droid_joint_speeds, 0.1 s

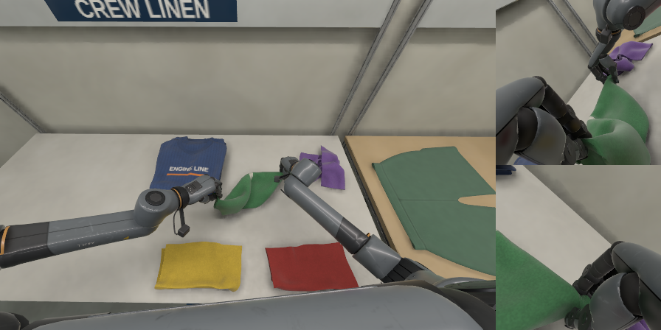R joints 7 30 -32 98 2 -54 43, 571 -202 874, 8 1 -100, 100 0 8, 4, tips 15 34 124, 24 55 124, 6 54 125, -13 50 122. L joints 36 74 -83 121 -38 -14 100, 440 72 972, 23 -28 -93, -62 69 -36, 0, tips 13 -40 123, 24 -51 125, 6 -55 126, -13 -47 121. Torso joints 788. Base. Head -5 52. Camera 125 -6 1536, 61 -5 -79, -9 -100 0

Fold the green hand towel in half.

[-0.10, 0.14, 0.12, 0.37, -0.01, -0.11, -0.05, 0.99, 0.000, 0.000, 0.000, 0.000, 0.000, 0.000, 0.000, 0.000, 0.000, 0.000, 0.000, 0.000, 0.21, 0.03, -0.02, 0.02, 0.22, -0.06, -0.05, 1.00, 0.000, 0.000, 0.000, 0.000, 0.000, 0.000, 0.000, 0.000, 0.000, 0.000, 0.000, 0.000, 0.000, 0.000, 0.000, 0.00, 0.00, 0.00]
